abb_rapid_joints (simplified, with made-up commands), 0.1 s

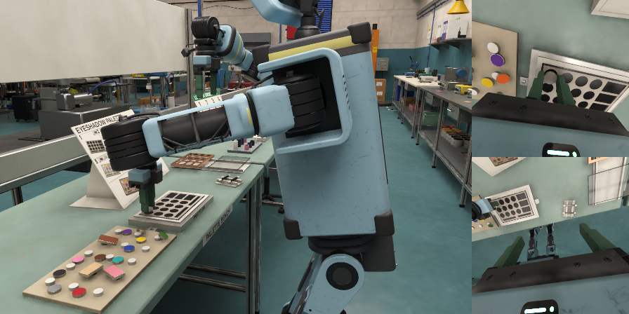R joints 109 40 -66 110 -74 115 -105, 389 -187 356, 0 0 -100, 0 -100 0, 110. L joints 88 25 -93 91 77 -82 68, 468 95 48, 0 0 -100, 1 -100 0, 25. Torso joints 501. Base. Camera -89 964 467, 30 -92 -26, -95 -31 0
T_ROB_R: MoveAbsJ [108.7,40.0,-65.9,110.0,-74.1,114.8,-105.3], v10, fine, tool0;
T_ROB_R: g_MoveTo 110.0;
T_ROB_L: MoveAbsJ [87.7,24.7,-92.5,91.2,76.8,-81.9,68.3], v10, fine, tool0;
T_ROB_L: g_MoveTo 24.9;
Set_torso [500.7];
Set_base [0.0,0.0,0.0];

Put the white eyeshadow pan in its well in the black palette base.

T_ROB_L: MoveAbsJ [87.3,24.4,-92.5,90.1,77.3,-81.9,67.6], v50, fine, tool0;
T_ROB_L: g_MoveTo 22.4;
Set_base [-0.1,0.0,0.0];
